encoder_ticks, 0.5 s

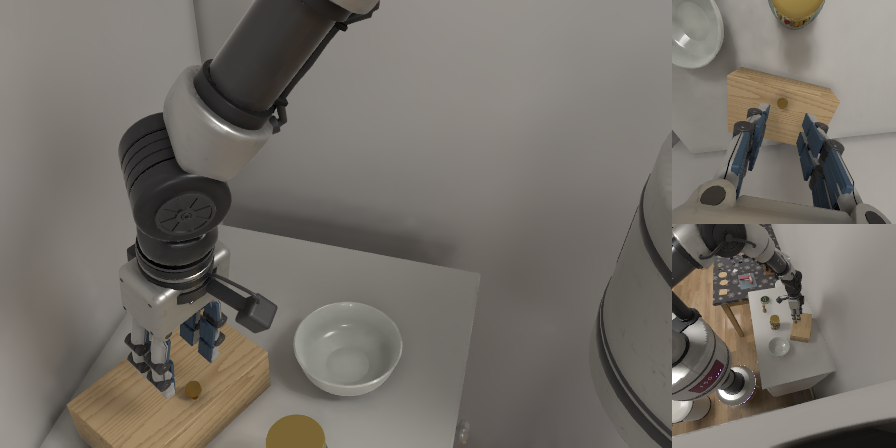R joints -67 63 81 -17 30 61, 299 528 143, 19 7 -98, -35 94 0, 45. Torso joints 299. Camera -165 615 714, 65 -38 -66, -50 -87 0
1289,2759,2964,1851,2390,2737,45,299

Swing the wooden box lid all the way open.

1291,2771,2957,1847,2383,2739,45,299
